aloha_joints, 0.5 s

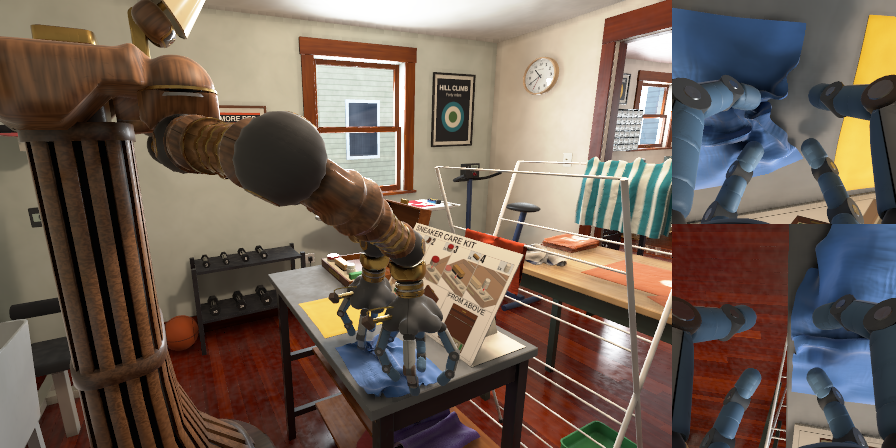R joints 87 90 -121 116 66 -68 -4, 462 -582 44, -1 -17 -98, 76 64 -12, 78, tips 0 -48 179, 49 0 179, 0 49 179, -49 0 179. L joints -30 71 -92 57 73 -88 40, 477 -366 30, 1 17 -99, -65 75 12, 69, tips 0 45 180, 43 0 179, 0 -44 179, -40 0 181. Torso joints 416. Base. Camera -6 -1088 539, 47 86 -22, 87 -49 -3
[-0.526, 1.236, -1.598, 0.999, 1.281, -1.535, 0.697, 0.36, 0.000, 0.045, 0.180, 0.043, 0.000, 0.179, 0.000, -0.044, 0.179, -0.040, 0.000, 0.181, 1.527, 1.563, -2.119, 2.020, 1.146, -1.193, -0.078, 0.40, 0.000, -0.048, 0.179, 0.049, 0.000, 0.179, 0.000, 0.049, 0.179, -0.049, 0.000, 0.179, 0.416, 0.000, 0.000, 0.000]

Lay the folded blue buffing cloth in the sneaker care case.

[-0.484, 1.244, -1.621, 1.061, 1.289, -1.545, 0.719, 0.40, 0.000, 0.048, 0.179, 0.049, 0.000, 0.179, 0.000, -0.049, 0.179, -0.049, 0.000, 0.179, 1.525, 1.551, -2.129, 2.012, 1.131, -1.188, -0.075, 0.40, 0.000, -0.048, 0.179, 0.050, 0.000, 0.179, 0.000, 0.049, 0.179, -0.049, 0.000, 0.179, 0.416, 0.000, 0.000, 0.000]
